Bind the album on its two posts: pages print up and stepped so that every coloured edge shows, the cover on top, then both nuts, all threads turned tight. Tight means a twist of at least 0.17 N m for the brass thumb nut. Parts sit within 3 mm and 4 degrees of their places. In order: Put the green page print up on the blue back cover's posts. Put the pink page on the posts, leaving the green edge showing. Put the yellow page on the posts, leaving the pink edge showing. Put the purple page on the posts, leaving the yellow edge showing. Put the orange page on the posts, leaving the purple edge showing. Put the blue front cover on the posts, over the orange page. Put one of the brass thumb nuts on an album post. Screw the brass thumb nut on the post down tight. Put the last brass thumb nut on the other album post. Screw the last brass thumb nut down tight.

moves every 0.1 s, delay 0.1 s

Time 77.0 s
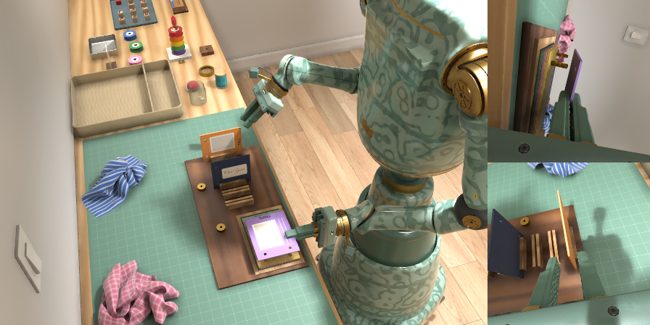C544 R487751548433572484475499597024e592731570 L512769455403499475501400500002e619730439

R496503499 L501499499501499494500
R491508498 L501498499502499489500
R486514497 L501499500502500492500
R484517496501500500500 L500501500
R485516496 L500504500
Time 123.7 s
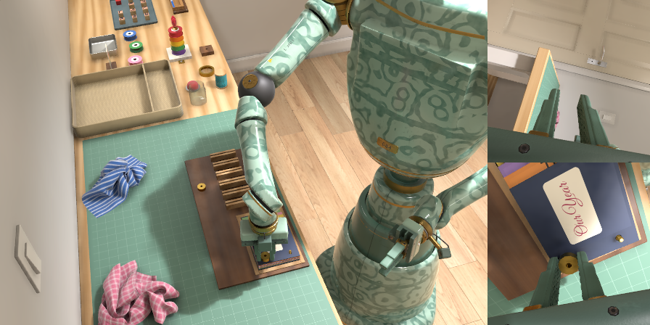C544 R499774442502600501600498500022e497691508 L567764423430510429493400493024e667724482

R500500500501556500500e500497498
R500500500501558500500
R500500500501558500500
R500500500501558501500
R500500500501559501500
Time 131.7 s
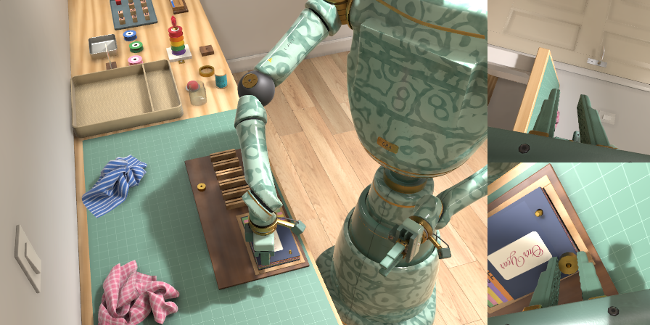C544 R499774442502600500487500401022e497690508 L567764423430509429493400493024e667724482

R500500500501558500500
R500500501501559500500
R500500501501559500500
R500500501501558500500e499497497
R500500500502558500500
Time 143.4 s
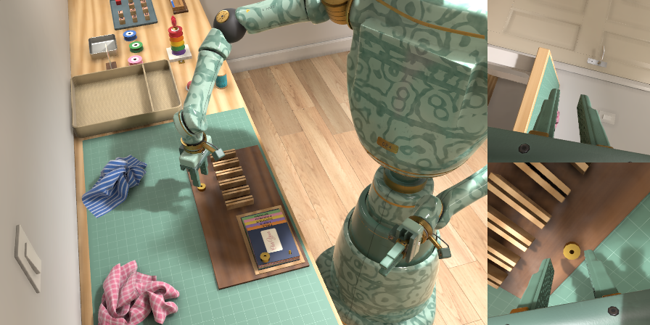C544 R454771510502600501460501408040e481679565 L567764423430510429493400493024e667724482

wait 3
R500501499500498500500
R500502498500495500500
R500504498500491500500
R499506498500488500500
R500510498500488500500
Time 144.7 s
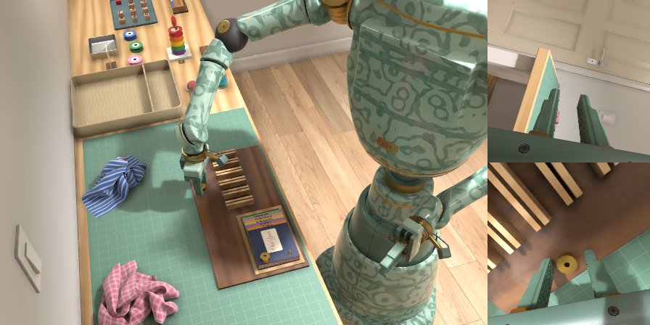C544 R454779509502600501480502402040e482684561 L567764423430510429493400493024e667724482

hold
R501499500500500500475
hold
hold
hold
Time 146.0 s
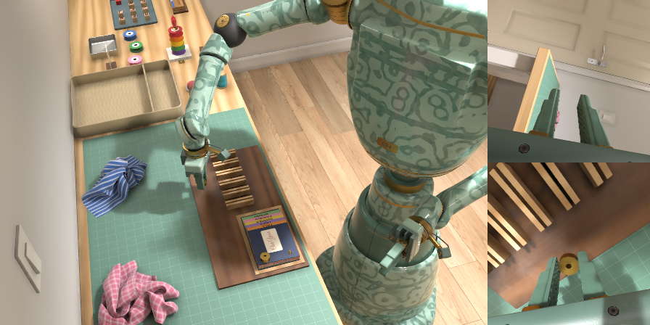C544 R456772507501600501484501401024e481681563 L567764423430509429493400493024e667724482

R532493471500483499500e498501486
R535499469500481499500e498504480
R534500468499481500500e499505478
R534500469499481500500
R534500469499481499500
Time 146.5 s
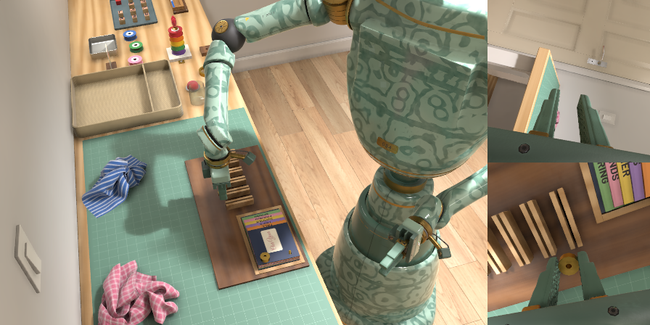C544 R472769491501600501516501401024e480681556 L567764423430510429493400493024e667724482

R534499469500481499500
R534499469500482500500
R534500469500482500500
R535500469499481500500
R534499469499481500500
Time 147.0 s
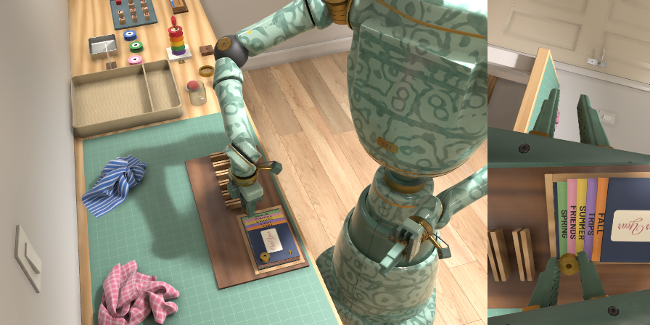C544 R490769475502600502548500412024e482685542 L567764423430510429493400493024e667724482

R534499469499481500500
R534500469500482500500
R534500469500482500500
R534500469499481500500
R532499471499482500500
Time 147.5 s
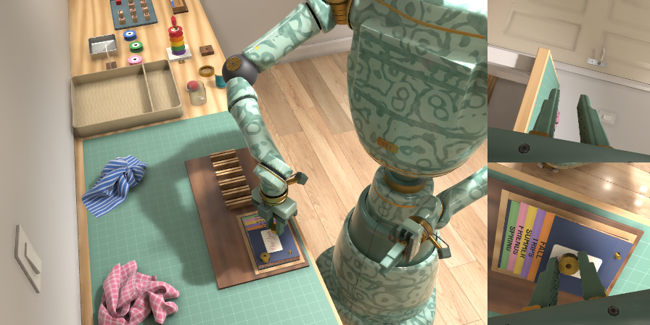C544 R507769458502600501574500433024e487689525 L567764423430510429493400493024e667724482

R526499477500486500500
R518499484500491500500
R509500492499495499500
hold
hold
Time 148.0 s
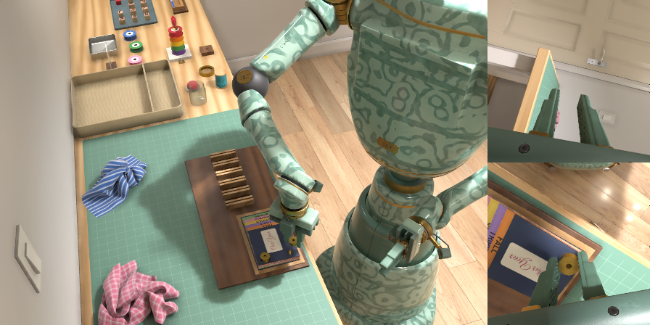C544 R517769449502600501586499448024e494691513 L567764423430510429493400493024e667724482

hold
hold
R498501496
R495502493
R494502491
R494502492500500501500
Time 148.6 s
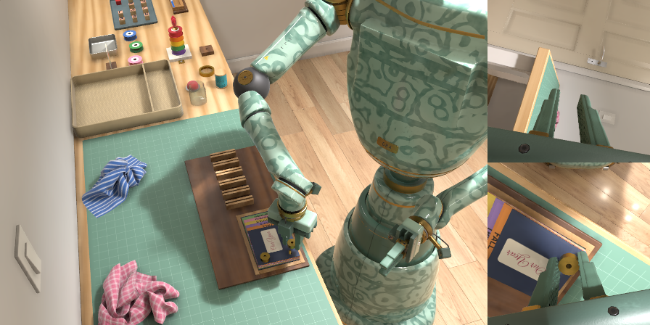C544 R516770447503600501586498448024e494691513 L567764423430510429493400493024e667724482

R496503495
R498503498
R500505499
R500507500
hold
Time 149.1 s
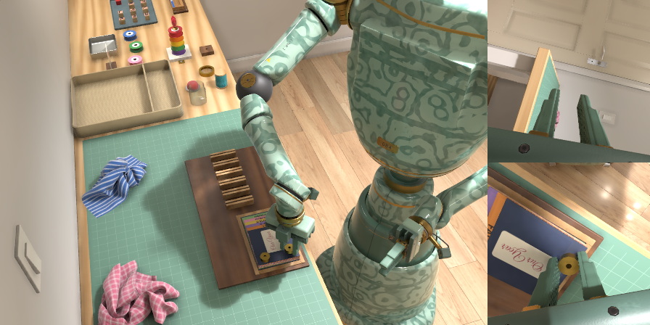C544 R515772445502600501586499448024e496692511 L567764423430510429493400493024e667724482

R500502500
R500500500
hold
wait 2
R500500500500523500500
R500500500501546500500e499497498
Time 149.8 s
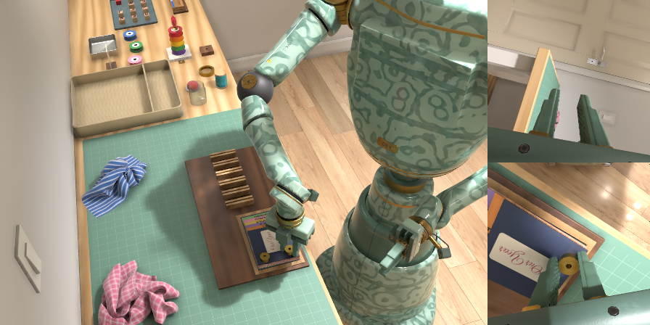C544 R515773446502600501586499448024e497693511 L567764423430510429493400493024e667724482

R500500500501557500500
R500500500501558501500
R500500501501557501500
R500500501501555501500
R500499500500554500500
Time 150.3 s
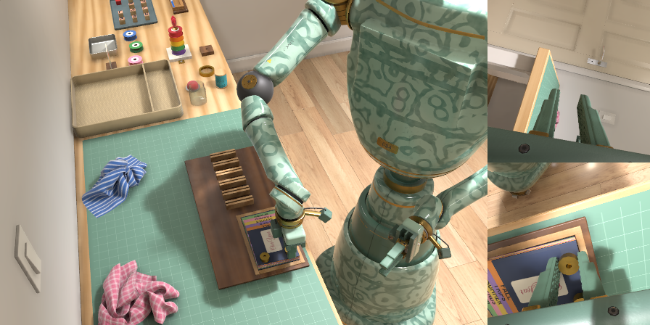C544 R515774445502600501510501400024e497693510 L567764423430510429493400493024e667724482

R500499500501554500500
R500499500501555500500
R500500501501555501500
R500500501501554501500e500497498
R500499501501554500500
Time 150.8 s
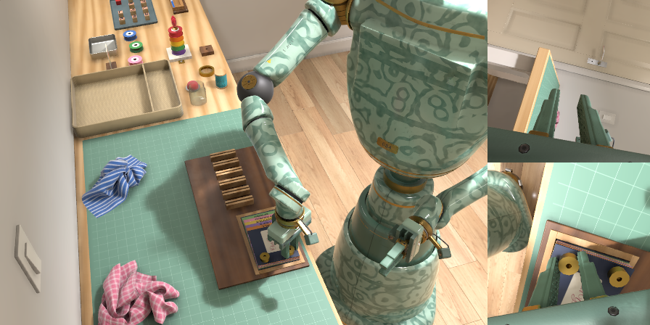C544 R515774445502600501423502436024e497693511 L567764423430510429493400493024e667724482

R500499501501555500500
R500499501501555500500
R500500501501554500500
R500500500501554500500
R500500500501554500500
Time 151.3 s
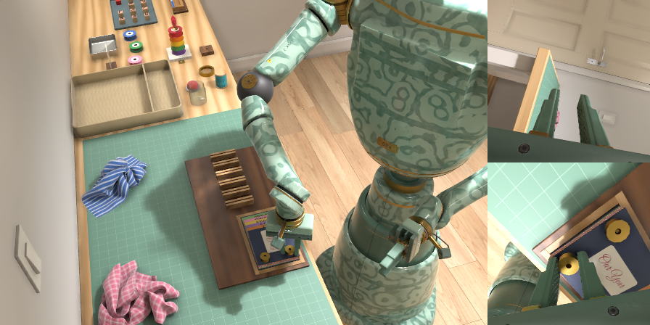C544 R515774445502600501404502528024e497693510 L567764423430510429493400493024e667724482

R500499500501555500500
R500499500501555501500
R500500500501554501500e499497498
R500500501501554501500
R500500501501554501500
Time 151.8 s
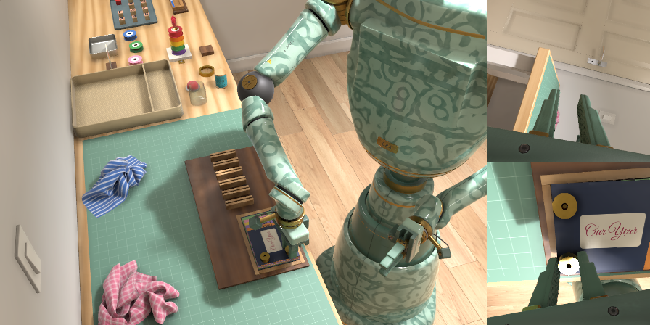C544 R514774445502600501469500595024e497693510 L567764423430509429493400493024e667724482

R500500500501555501500
R501500500501551500500
R501500500501533500500
R500500500500513500500
hold
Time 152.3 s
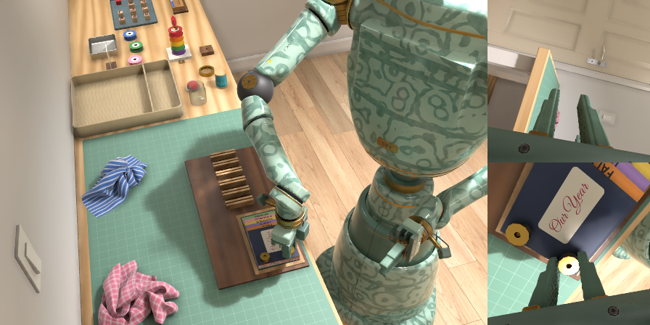C544 R515774445502600501552498586024e497693510 L567764423430510429493400493024e667724482

hold
R500500500500500500510
R500500500500500500509
hold
R501499501
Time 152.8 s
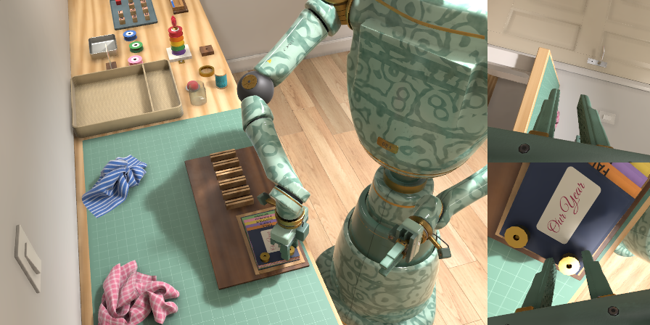C544 R514774445502600501553498585033e497693510 L567764423430510429493400493024e667724482

R501499501500496500500
R500499500500477500500
R500499500500456500500
R500500500499444499500
R500500500499442499500
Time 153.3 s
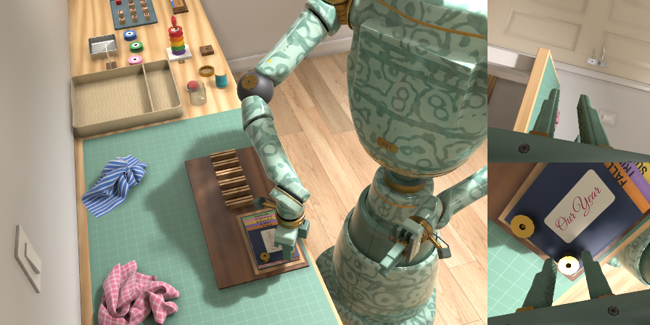C544 R515774446502600501525498597033e497693510 L567764423430510429493400493024e667724482

R500500500499442500500
R500500500499441500500e499497498
R500500500500441500500
R500499500500442500500
R501499501500442499500
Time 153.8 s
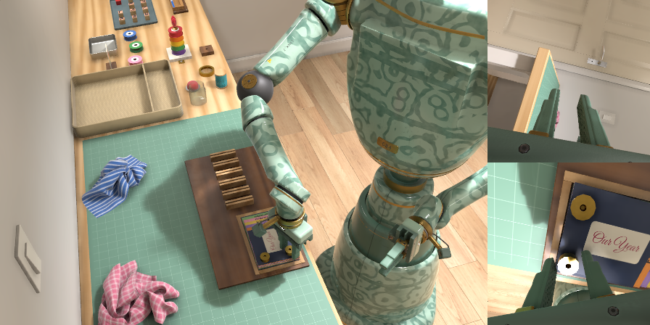C544 R514774445501600501428500570033e497692510 L567764423430510429493400493024e667724482

R500500501499441499500
R500500500499441499500
R500500500499442500500
R500499500499442500500
R500499500500442500500
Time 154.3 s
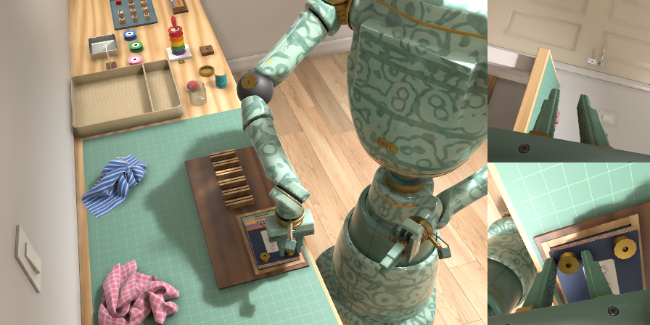C544 R515774445502600501404502473033e497693510 L567764423430510429493400493024e667724482

R500500500500441500500
R500500500499441500500
R500500500499442499500
R500499500499442499500e499497499
R500500500499442500500
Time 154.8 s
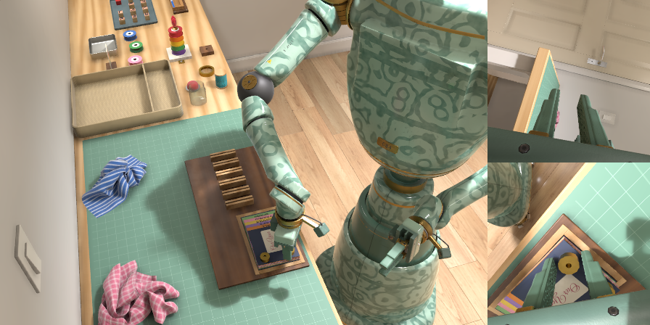C544 R514774445502600501475501403033e497693511 L567764423430510429493400493024e667724482

R500500500499441500500
R501500501500441500500
R500499500499442500500
R500499500499442499500
R500500500499442499500
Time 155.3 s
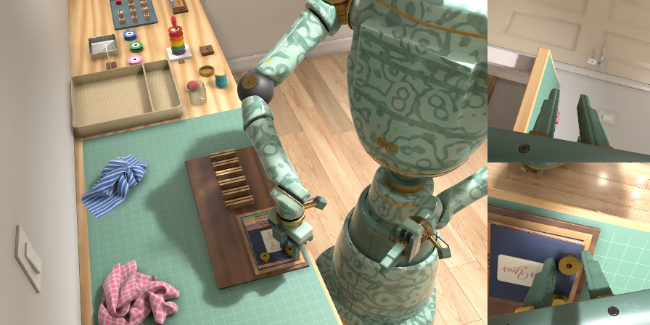C544 R515774445502600501571500430033e497693510 L567764423430510429493400493024e667724482

R500500501500441500500
R500500501499445500500
R500499500499462500500
R500500500500481500500
R500500500500493500500
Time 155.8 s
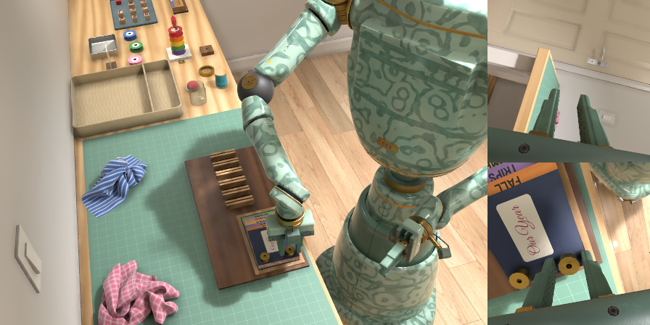C544 R515774446502600501599498516033e497693511 L567764423430510429493400493024e667724482

hold
hold
R500499500500500500483
hold
hold
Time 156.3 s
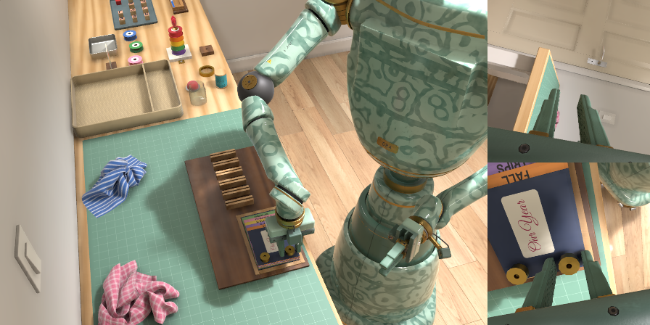C544 R514774446502600501597498522029e497693511 L567764423430510429493400493024e667724482

hold
R501500500500504500500
R501500500500524500500e499497498
R501500500501545500500
R500500500501556500500
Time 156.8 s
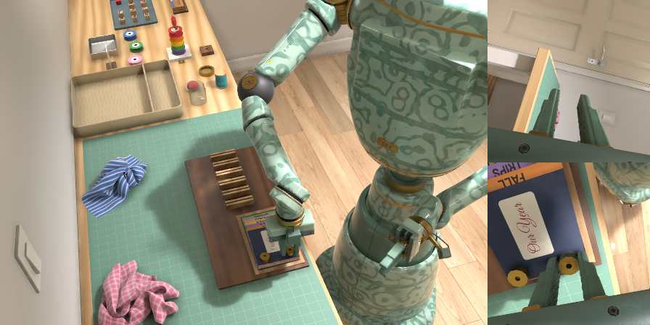C544 R515774446502600501600498509024e497693510 L567764423430509429493400493024e667724482

R500500500501558500500
R500500500501558501500
R500500500501558501500
R500500500501559501500
R500500501501559501500
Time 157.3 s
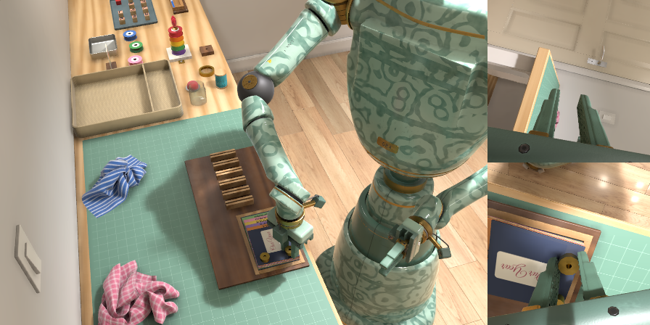C544 R515774445502600501560500420024e497693510 L567764423430510429493400493024e667724482

R500500501501558501500
R500500501501558501500e499498499
R500500501501559500500
R500500501501559500500
R500500501501558500500
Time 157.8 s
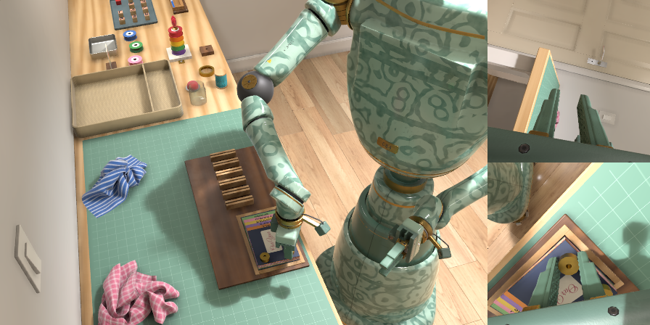C544 R515774445502600500461501408024e497693510 L567764423430510429493400493024e667724482

R500500501502558500500
R500500501502559500500
R500500501501559500500
R500500501501558500500e499497499
R500500501501558500500
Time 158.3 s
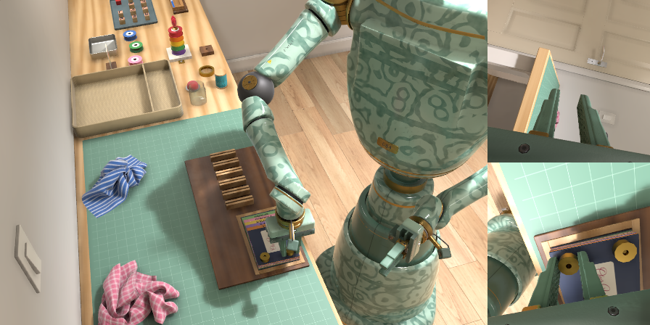C544 R515774445502600501401502488024e497693511 L567764423430510429493400493024e667724482

R500500501501559500500
R500500501501559500500
R500500501501558501500
R500500501501558501500
R500500500501559501500
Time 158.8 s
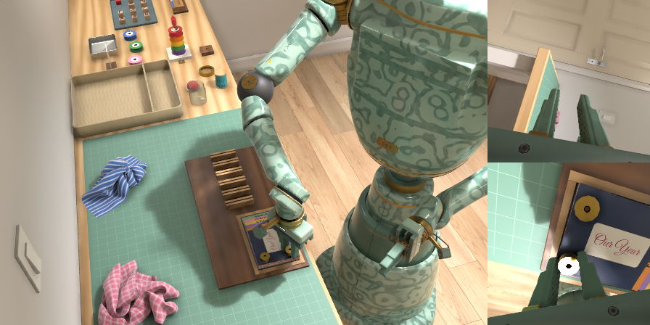C544 R515774445502600501440501580024e497693510 L567764423430510429493400493024e667724482

R500500500501559500490
R500500500501558500500e499498499
R500500500501554500500
R500500500501535501500
R500500500500515501500
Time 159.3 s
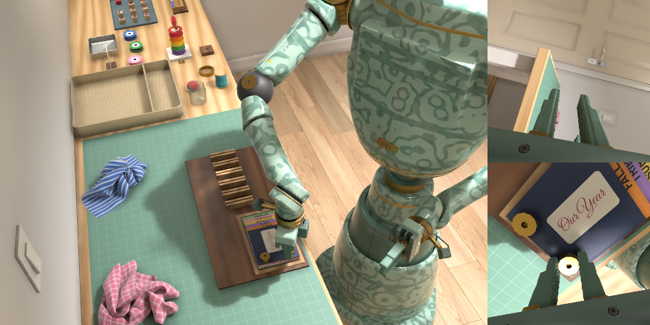C544 R515774446502600501537498593024e497693510 L567764423430510429493400493024e667725482

R500500500500503500500
hold
hold
hold
R500500500500500500510
R500500500500500500509
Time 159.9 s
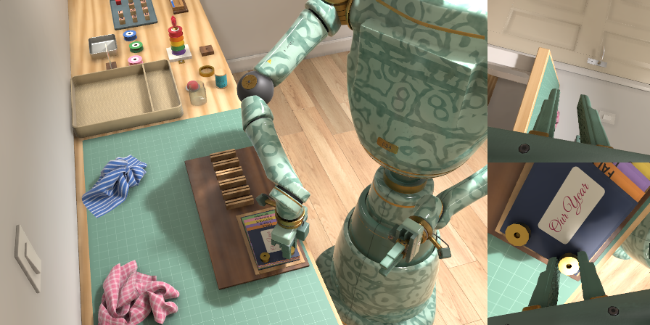C544 R515774446502600501549498587024e497693510 L567764423430510429493400493024e667724482

hold
R501499500
R501499500500487500500
R500499500500465500500
R500500500500448499500
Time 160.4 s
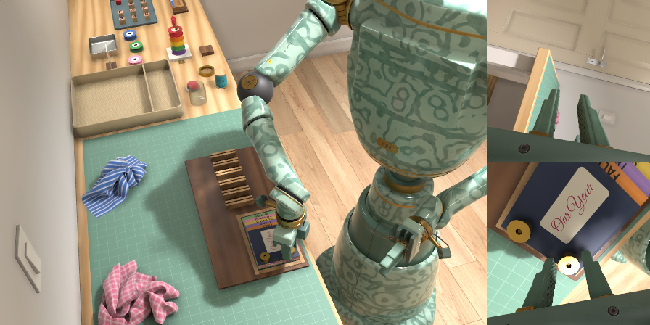C544 R515774445502600501537498593033e497693510 L567764423430510429493400493024e667724482

R500500501499442499500
R500500501499442499500
R500500500499442500500
R500500500499442500500
R501499500499441500500e500497498
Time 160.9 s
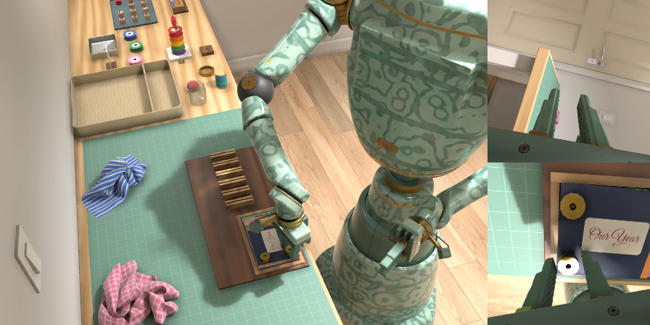C544 R515774445502600501440501580033e497693511 L567764423430510429493400493024e667724482

R500499501500441500500
R500499500500442500500
R500500500499442499500
R500500500499441499500
R500500500499441500500
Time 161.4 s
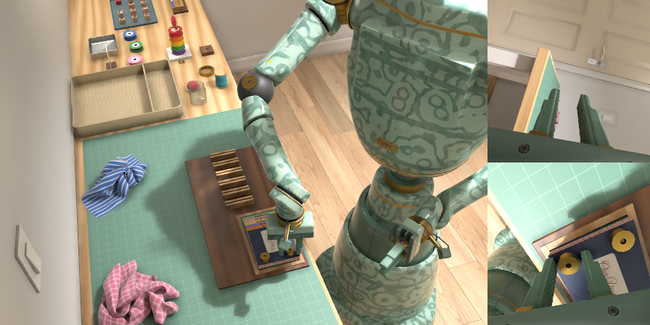C544 R515774446502600501401502488033e497693510 L567764423430509429493400493024e667724482

R500500500499442500500
R501500500500442500500
R500500501500442500500
R500499500499441500500
R500499500499441499500e498497499
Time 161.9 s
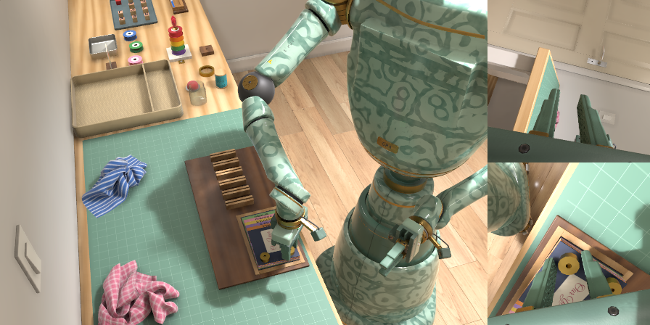C544 R515774446502600501460502408033e497693510 L567764423430510429493400493024e667724482

R500500500499442499500
R500500500499442500500
R500499500499442500500
R500499500499441500500
R500500500499441499500
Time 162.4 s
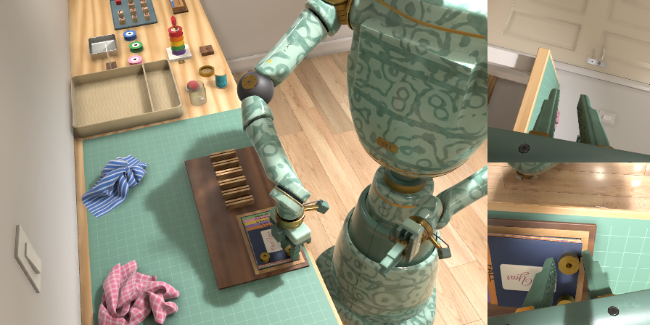C544 R515774445502600501560500420033e497693510 L567764423430510429493400493024e667724482

R500500501500442499500
R500500501500442500500
R501499500499441500500
R501500500499452499500
R500500500499472500500
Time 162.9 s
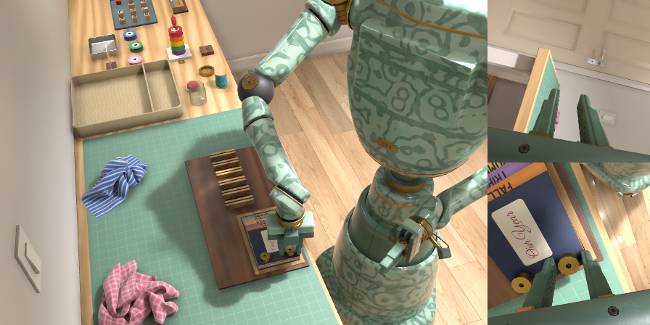C544 R515774445502600501599498511033e497693510 L567764423430510429493400493024e667724482

R500500500500489500500
R500499500500497500500
hold
R500500500500500500500
R500500501500500500483
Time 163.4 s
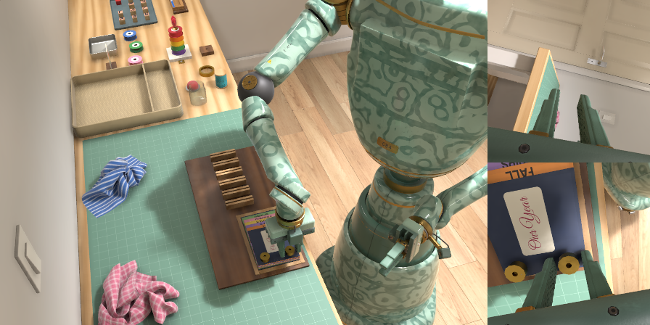C544 R515774445502600501596498527033e497693511 L567764423430510429493400493024e667724482

hold
hold
R500500500
R500500500500513500500
R500500500500535500500e499497498
R500500500501551501500
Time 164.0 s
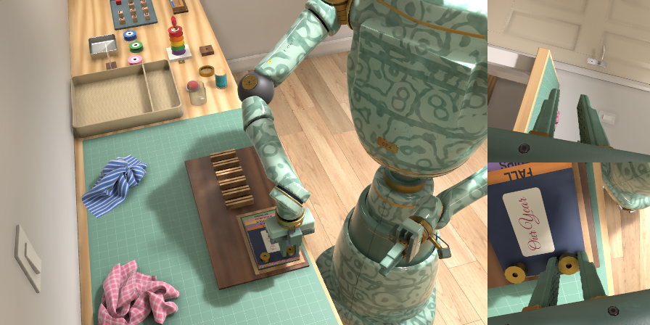C544 R515774446502600501598498521024e497693511 L567764423430509429493400493024e667724482

R500500500501557501500
R500500500501559500500
R500500500500559500500
R500500500501558501500
R500500500501558501500
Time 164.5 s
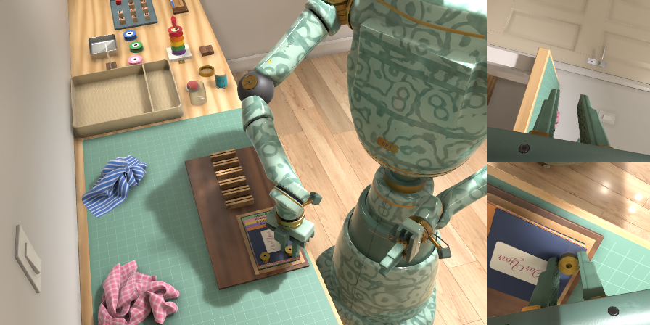C544 R515774446502600501572499430024e497693510 L567764423430509429493400493024e667724482

R500500500501559501500
R500500500501559500500e499498499
R500500500501558500500
R500500500501558501500
R500500500501559501500
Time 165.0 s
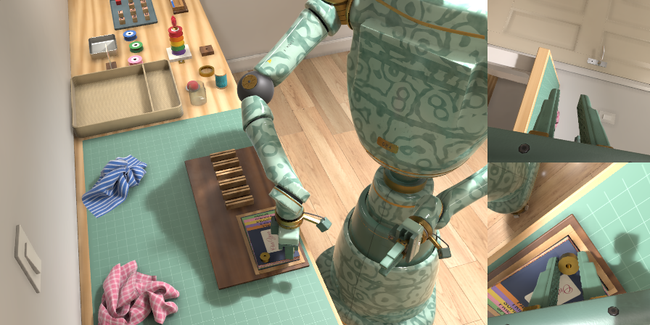C544 R515774445502600501476501403024e497693510 L567764423430510429493400493024e667724482

R500500500501559500500
R500500500501558500500
R500500500501558500500
R500500500501558500500
R500500501501559500500e499498499
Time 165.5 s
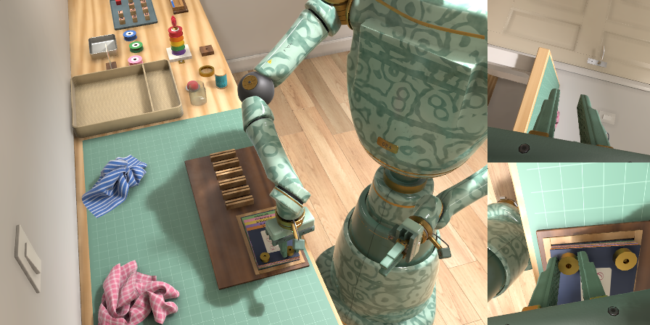C544 R515774445502600501404502472024e497693510 L567764423430510429493400493024e667724482

R500500501501559500500
R500500501501558500500
R500500500501558500500
R500500500501559501500
R500500500501559501500
